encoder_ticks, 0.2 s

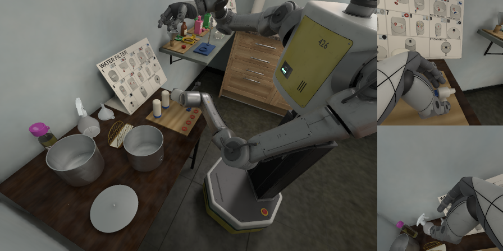R joints 25 66 5 134 -130 79 -64, 568 -271 469, 59 64 -49, 70 -71 -8, 19, tips 15 26 134, 17 75 136, 7 47 81, -11 43 71. L joints 39 0 -71 81 28 -35 68, 469 -320 79, -37 -60 -71, -85 53 0, 37, tips 14 -24 134, 26 -77 135, 7 -78 135, -11 -44 71. Torso joints 785. Base. Camera 572 485 710, -13 -67 -73, -99 10 9
2331,2800,2111,3569,564,2949,1316,19,15,26,134,17,75,136,7,47,81,-11,43,71,2493,2048,1240,2969,2369,1649,2825,37,14,-24,134,26,-77,135,7,-78,135,-11,-44,71,785,0,0,2048

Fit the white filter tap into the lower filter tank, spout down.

2331,2800,2110,3569,564,2949,1316,20,14,25,134,16,76,136,7,47,80,-11,43,71,2492,2044,1240,2964,2365,1649,2826,37,14,-24,134,26,-77,135,7,-78,135,-10,-43,71,785,0,0,2048
